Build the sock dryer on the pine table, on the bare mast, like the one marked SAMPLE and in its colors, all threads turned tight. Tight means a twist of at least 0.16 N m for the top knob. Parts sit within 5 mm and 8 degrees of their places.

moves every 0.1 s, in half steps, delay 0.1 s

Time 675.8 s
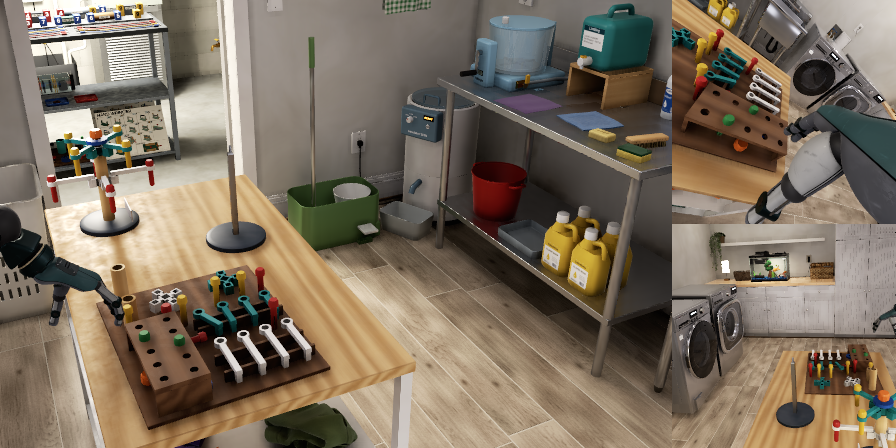C528 R383696529500600501599500511096t515488623i521606624m504606625e271618512

hold
R500498500
R500490500e500490500
R500480500e500480500
R500472500e500470500
R500464500e500464500
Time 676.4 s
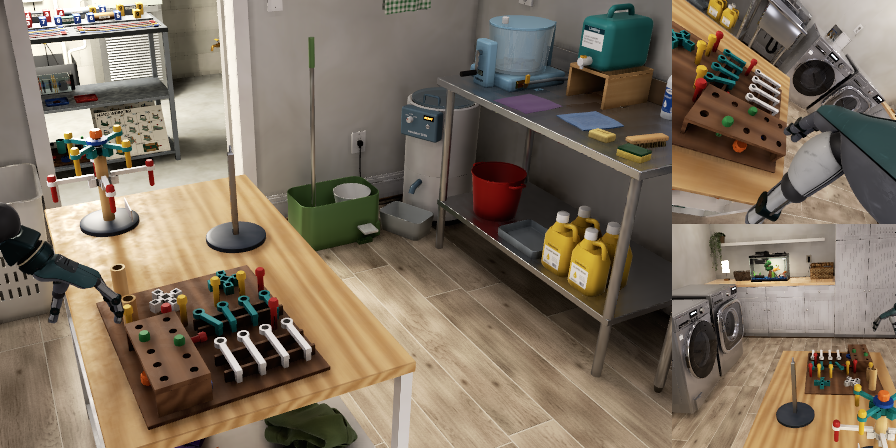C528 R383693529500600501599500511096t515488623i521606624m504606625e271614512

R500456500e500458500
R500448500e498456499
R500446500e498456499
R500452500e500456500
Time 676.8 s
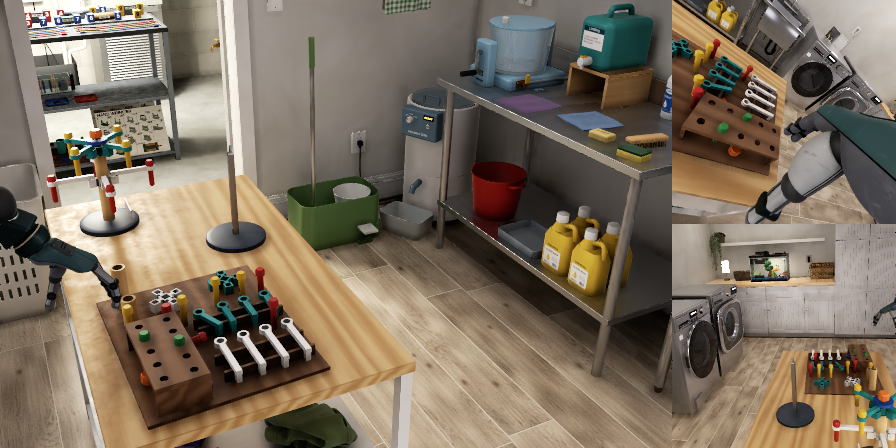C528 R383683529500600501599500511096t515488623i521606624m504606625e271605511

R500456500e500456500
R500456500e500456500
R500456500e500456500
R500458500e502456501
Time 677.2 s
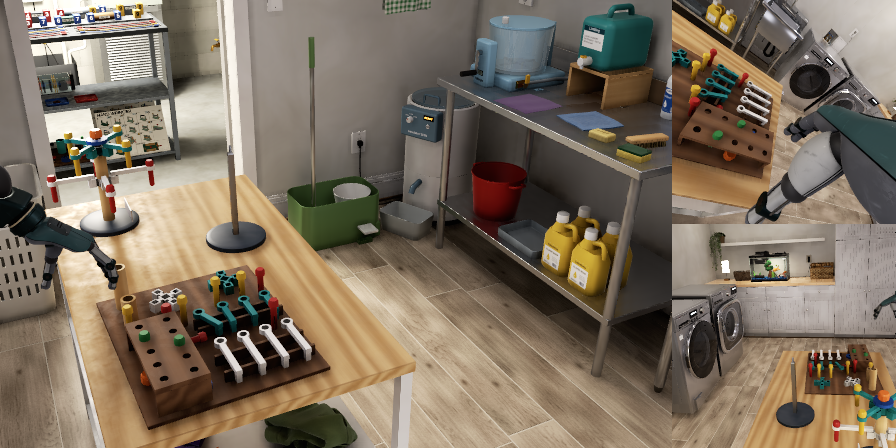C528 R383674529500600501599500511096t515488623i521606624m504606625e270596511

R500458500e500456500
R500456500e500456500
R500456500e500456500
R500456500e500456500
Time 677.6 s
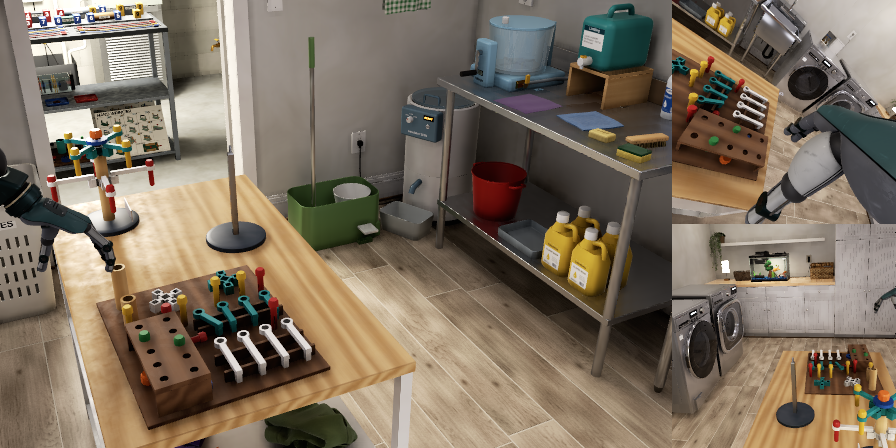C528 R383665529500600501599500511096t515488623i521606624m504606625e270587511

R500456500e500456500
R500458500e502456501
R500458500e502456501
R501458498e500456500
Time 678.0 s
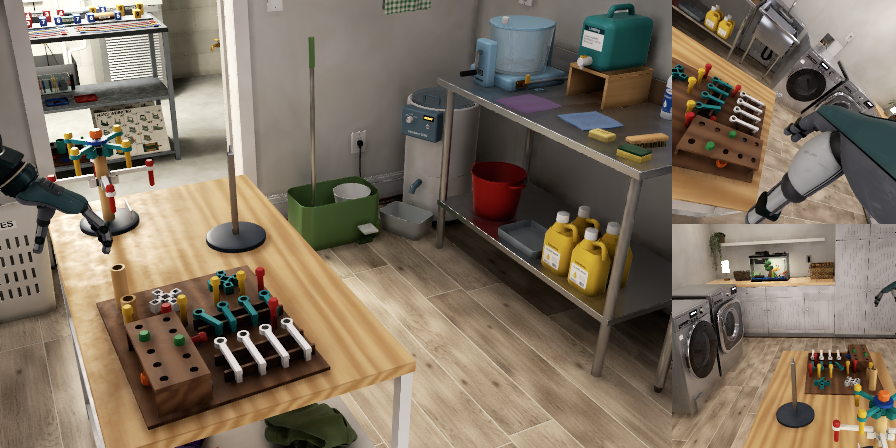C528 R383655529500600501599500511096t515488623i521606624m504606625e271578511

R501456498e500456500
R500454500e500456500
R500454500e500456500
R500456500e500456500
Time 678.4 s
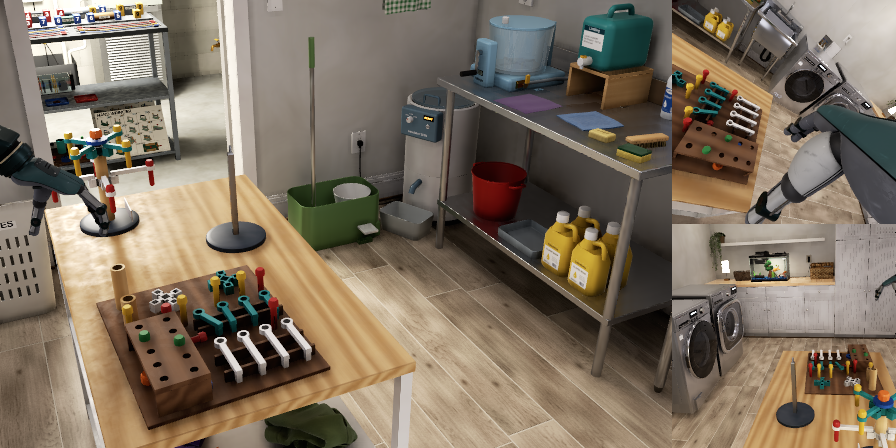C528 R383646529500600501599500511096t515488623i521606624m504606625e270568512

R500458500e500456500
R500458500e500456500
R500458500e500456500
R500462500e502456501
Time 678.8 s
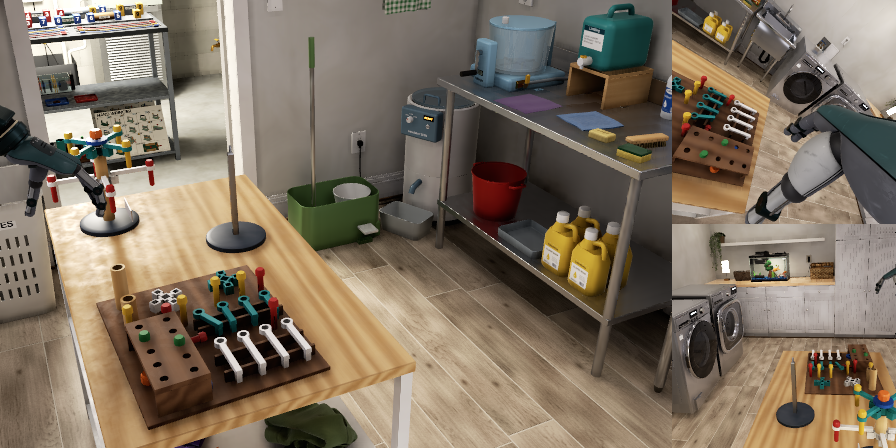C528 R383637529500600501599500511096t515488623i521606624m504606625e271559512

R500470500e504458500
R500480500e504470501
hold
hold
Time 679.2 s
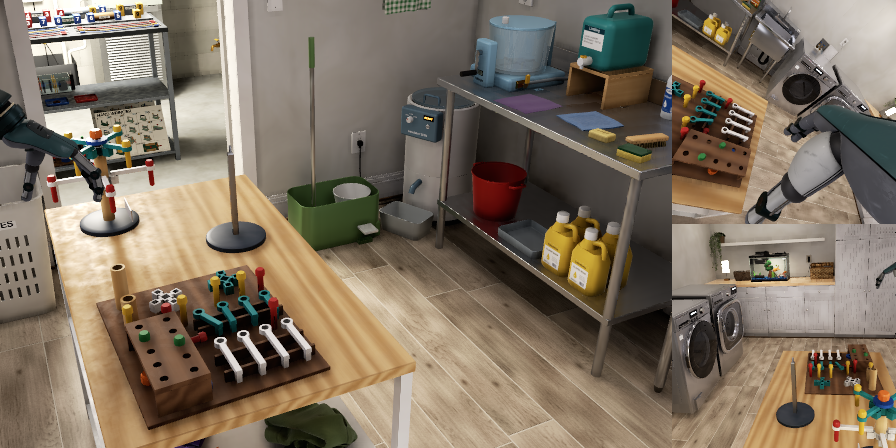C528 R383632529500600501599500511096t515488623i521606624m504606625e271553512

R500498500
hold
hold
hold
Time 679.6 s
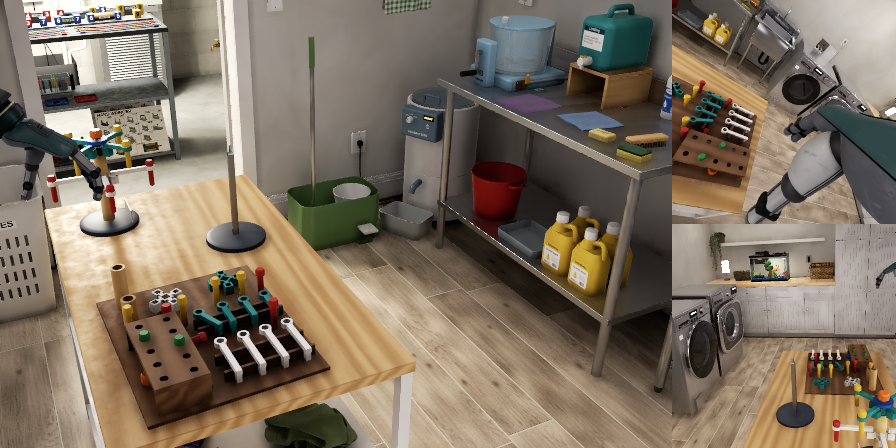C528 R383631529500600501599500511096t515488623i521606624m504606625e271553512

Rm500497500
Ri498500500m500480498
Ri496500500m500453483
Ri495500500m502445459
Rm502463455
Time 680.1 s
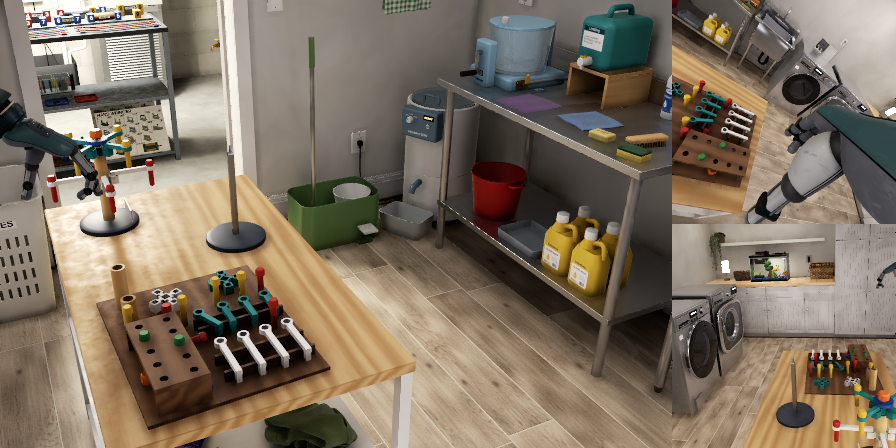C528 R383631529500600501599500511078t515488623i517606624m504557606e271553512

Ri498500500m502486469
hold
hold
R515520501505506498500t500502501i500498501
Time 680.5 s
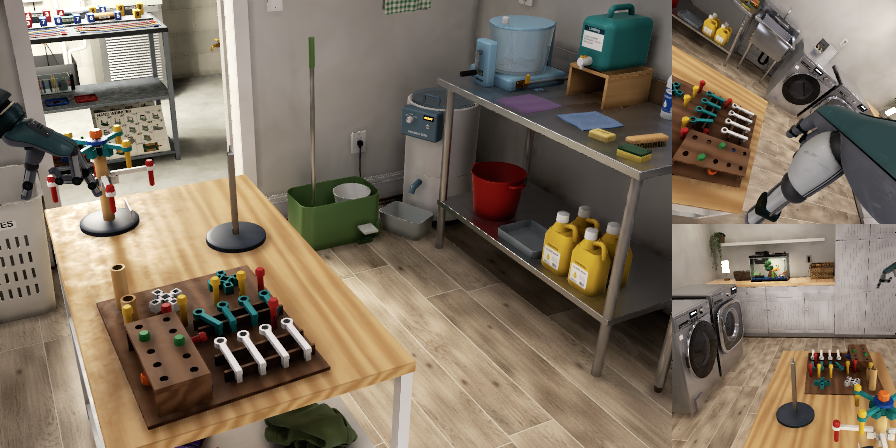C528 R383631529500600501599500511071t515488623i516605624m506543575e271553512

R532542501510514495500t500512501i500489501m500500499
R551570502516522491500i500489501
R563588504521526489500t500512501i500487500
R567602504526530486500t500507499i500487500
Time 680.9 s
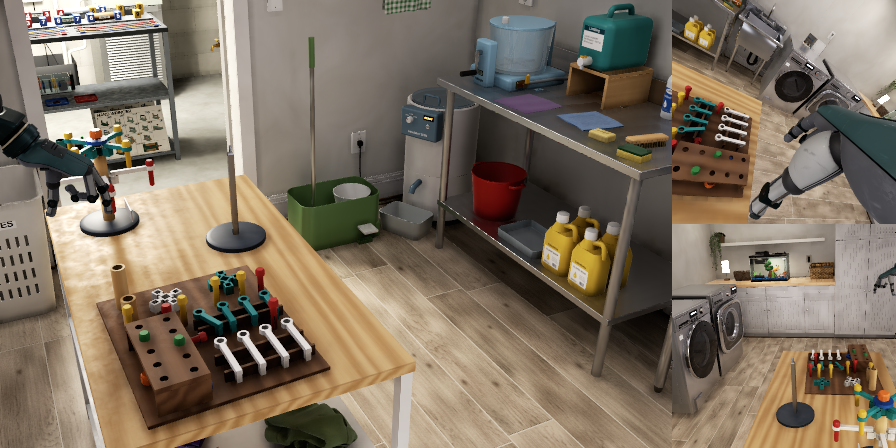C528 R393644530506599511600495497052t515501626i516592625m506543574e284551513

R565608503527532485500t500506499i500487500
R559612501530532483500t500509499i500494500
R551614500532532484500t500510500i500495500
R542620496534532483500t500499500i500498500
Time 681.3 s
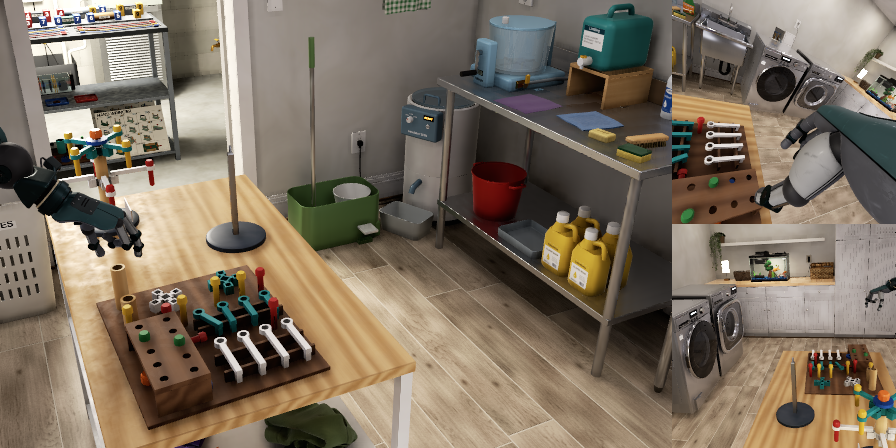C528 R406667531520594529595488472036t515511624i516580625m506543574e311554516

R528626493535530481500t500506500i500490499m500500499
R510630491537530482500t500503500i500498500m500501500
R491628490539530482500m500500501
R473628488539528482500t500502499i500499500m500500501
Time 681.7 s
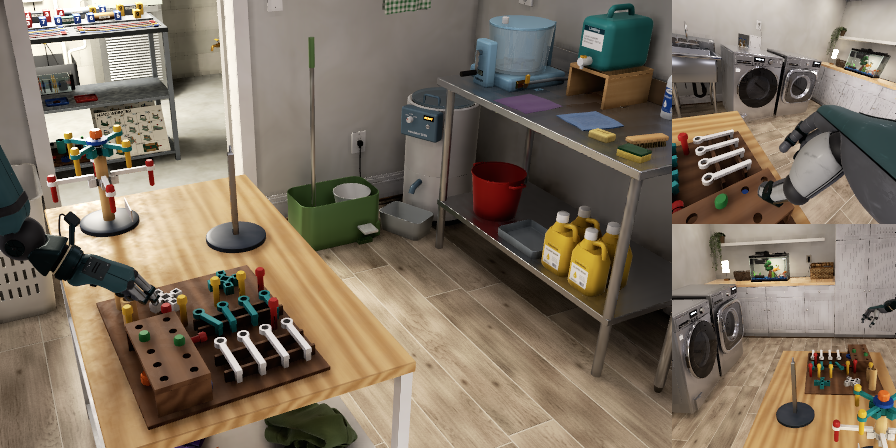C528 R409693531539580545585487449031t515514625i516576625m506544574e342571517

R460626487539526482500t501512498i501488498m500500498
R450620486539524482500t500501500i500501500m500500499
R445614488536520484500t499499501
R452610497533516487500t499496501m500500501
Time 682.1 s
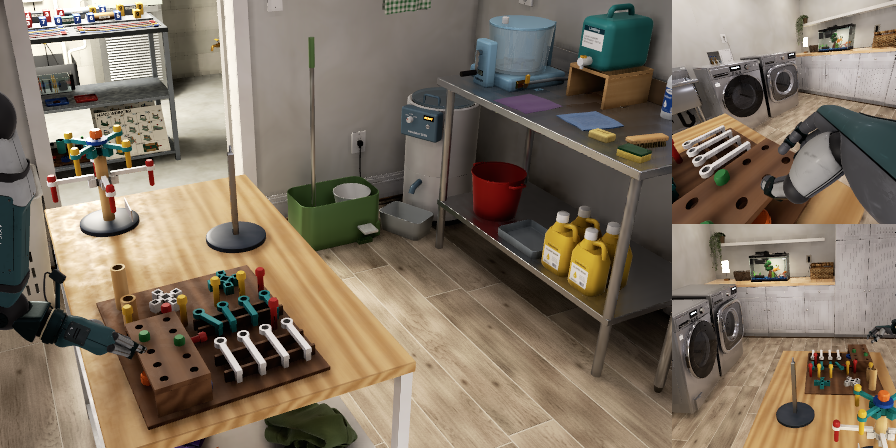C528 R400718529556560556574494433026t515518624i516574625m506544573e367604518

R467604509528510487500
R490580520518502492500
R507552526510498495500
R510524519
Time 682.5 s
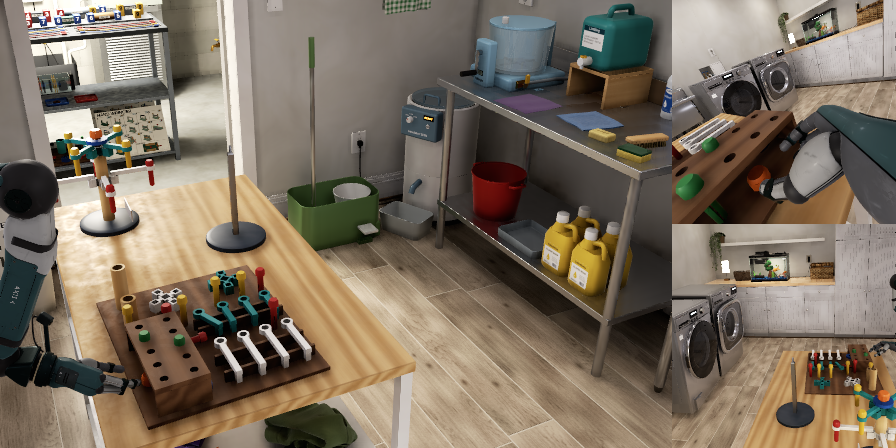C528 R398734532562548563571500430029t515516625i516577625m506544574e373628521

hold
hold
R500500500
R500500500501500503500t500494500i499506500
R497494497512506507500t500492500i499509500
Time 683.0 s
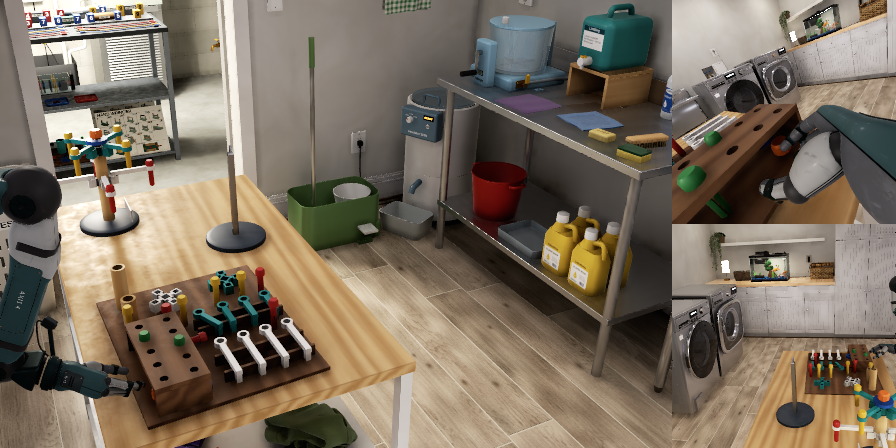C528 R398735533561547563572500430029t515516625i516577625m506544574e373629522

R491488495525512514500i500507500
R488482493539520521500
R485476494548526526500
R485474494552530528500
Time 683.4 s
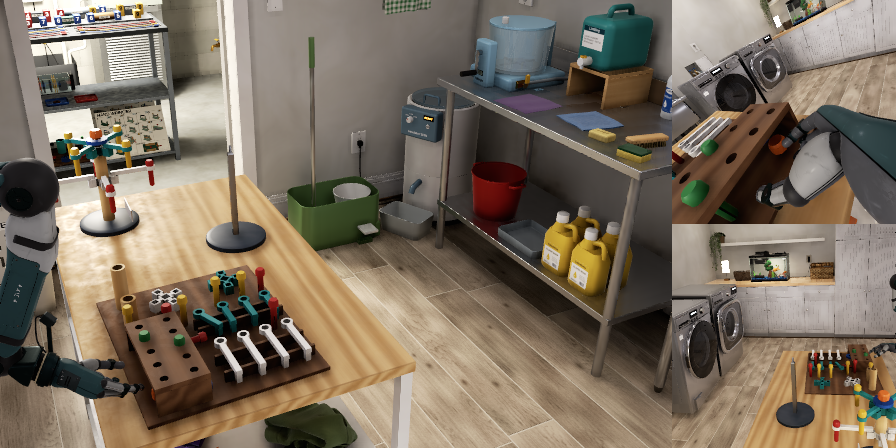C528 R396732532563540566563524426040t515509625i515585625m506544574e372622521

R486476497549530529500
R494484504540524524500
R503492510528516517500
R505496508515508510500
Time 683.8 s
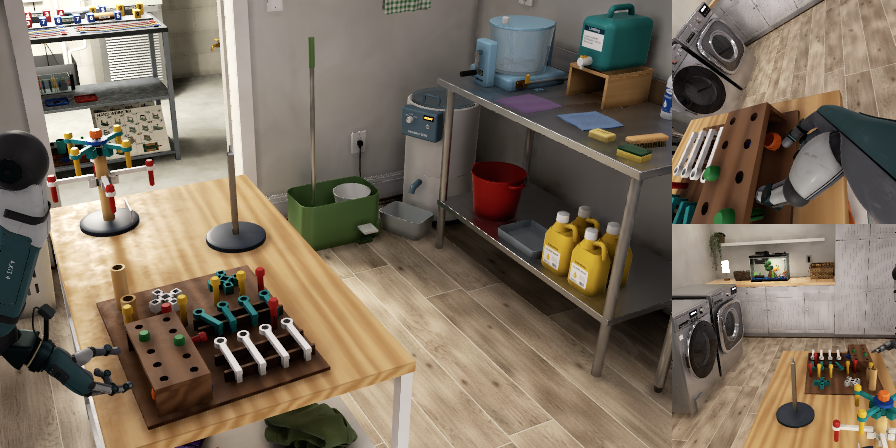C528 R394728532569531565541557429041t515509625i515585625m506544574e369612523

R501498503
hold
hold
R513504511500498500500
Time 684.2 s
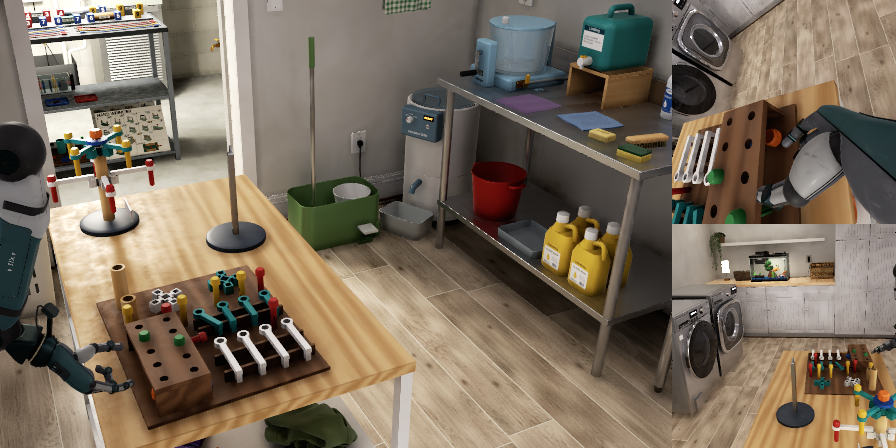C528 R395727533570530565538561430041t515509625i515585625m506544574e369611523

R525508520500496500500
R533508521500496500500
R534504513
R535502503
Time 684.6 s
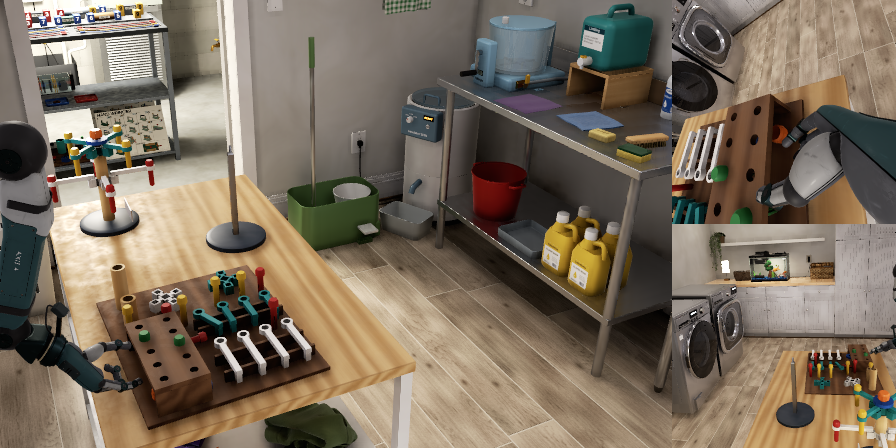C528 R400729537569530566539561431041t515509625i515585625m506544574e368611525

R536500496500502500500
R533500493
R529500492500502500500
R520500492
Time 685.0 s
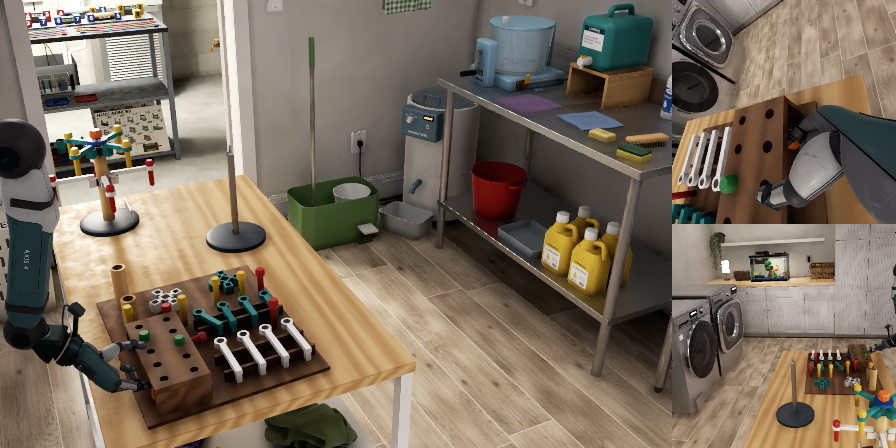C528 R407729536569530565538561431041t515509625i515585625m506544574e368610524

R512502496
R505506498500500500500
R501510498
R496506500
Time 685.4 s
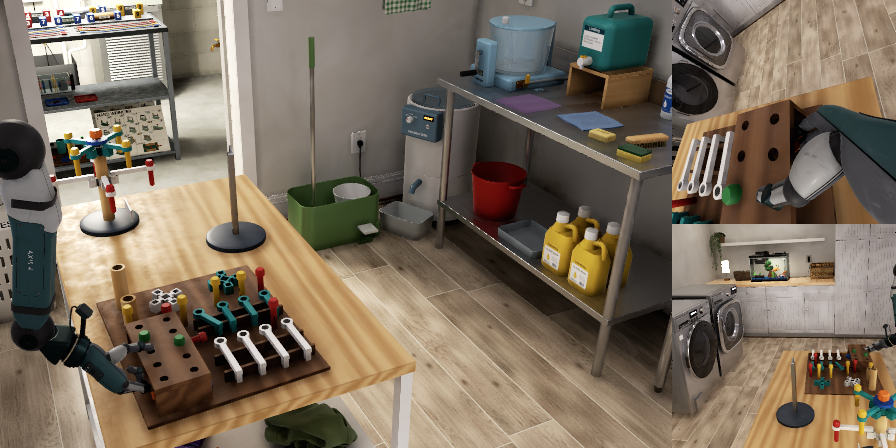C528 R409730535570530565538561430041t515509625i515585625m506544574e369611524

R489502502
R481502506500498500500i499501500
R476502506
R472500507500498500500i499502500
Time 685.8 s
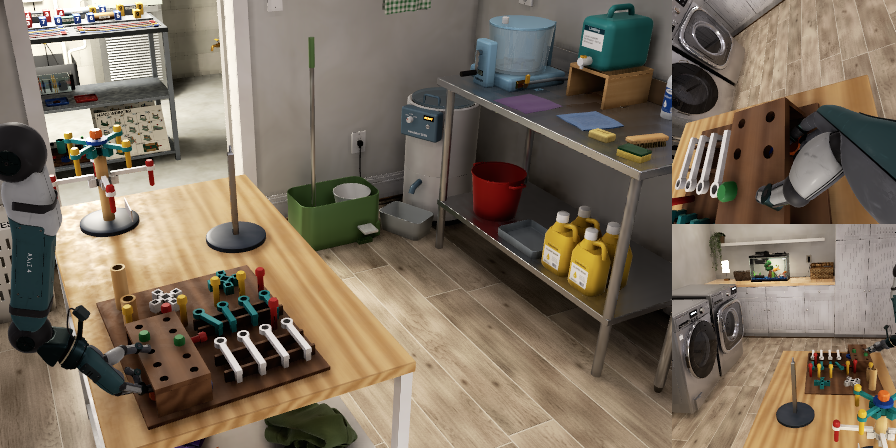C528 R407730536569530565539561431040t515508625i516584625m506544574e369612524

R472500507500498500500
R472500507500498500500
R476500508500498500500i498502500
R485496505
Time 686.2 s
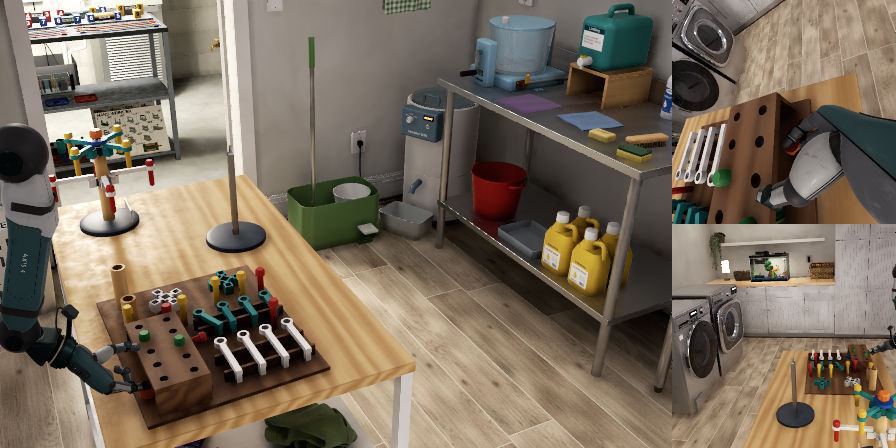C528 R401730537568530566540561431041t515508625i516585625m506544574e369613526

R493492502i499502500
R491490495
R485488488500504500500i501500500
R478490479i501499500
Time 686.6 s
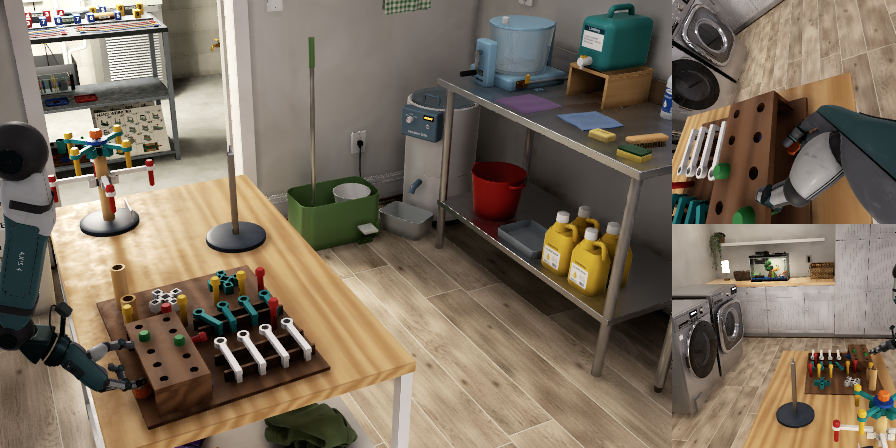C528 R399728536568530566540561431042t515508625i514586625m506544574e369611525

R478494479500506500500
R484498486
hold
hold
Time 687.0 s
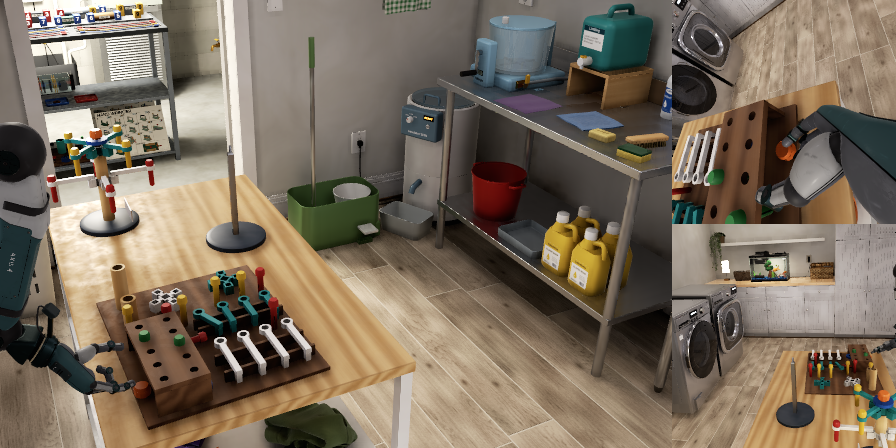C528 R395727533570530564538561430041t515508625i515586625m506544574e369611523

hold
R485492484498502499500t500504500i500495500
R471484470494504500500
R480488467473490498500t500504500i500495500
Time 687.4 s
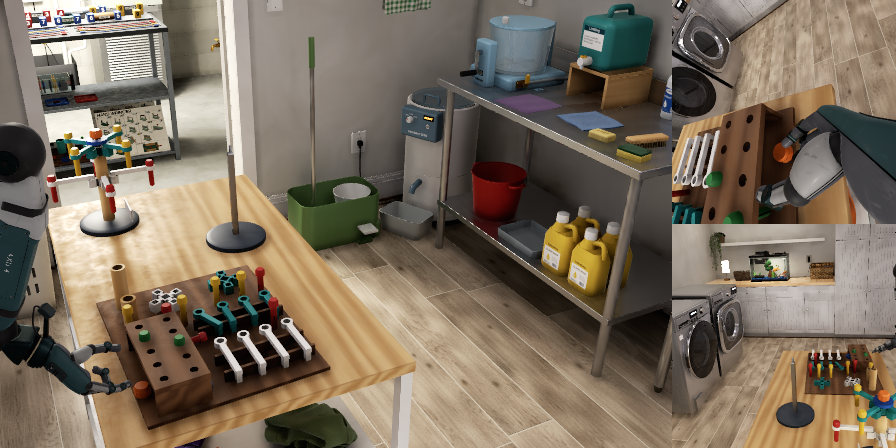C528 R392726530571531563537559428037t515511625i515582625m506544574e369610521

R502498473450472496500t500503500i500495500
R518506481437462496500t500503500
R526508486437458496500t500503500i500498500
R527512491439458497500i500497500
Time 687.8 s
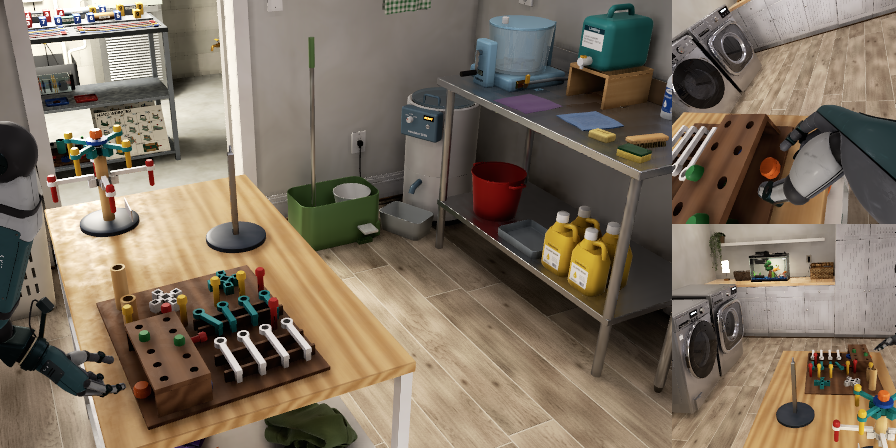C528 R394727525557555561557528422031t515514625i515577625m506544574e368608516

R526514495441460497500t501507499i501492499m500500498
R525518503454466498500t500501500i500501500m500500501
R522520508468474499500i500503500m500500501
R512516507483486500500
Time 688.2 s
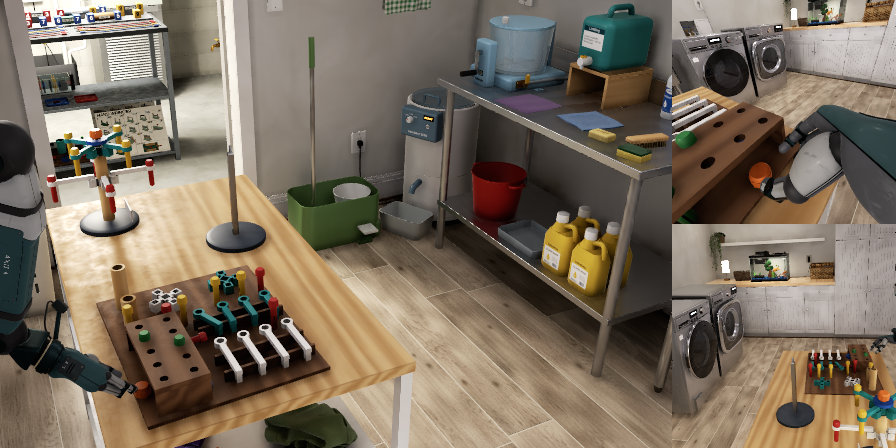C528 R399732525544573552575502434027t515517624i515576625m506544574e368608515

hold
hold
hold
R504510508500498500500
